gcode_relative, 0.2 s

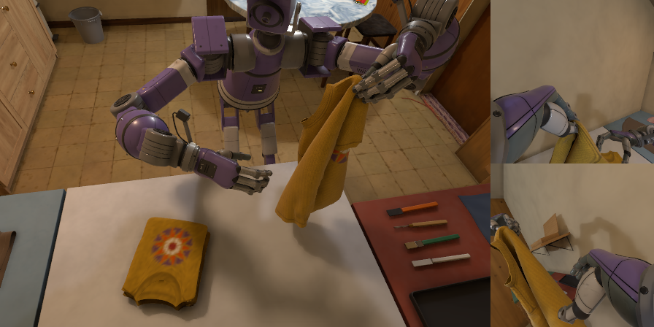R 551 -135 1157, -23 86 -45, 90 37 23, 66, tips 15 6 124, 21 87 125, 4 87 125, -12 87 121. L 539 58 1352, 9 -74 -67, -92 20 -34, 0, tips 16 -40 125, 22 -52 126, 6 -48 126, -12 -47 122. Base. Camera 948 -264 1695, -60 16 -79, 18 98 5

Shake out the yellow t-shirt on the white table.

T1 G91 G1 X0.0 Y1.0 Z-6.6 A1.6 B3.9 C-0.8 S65.6
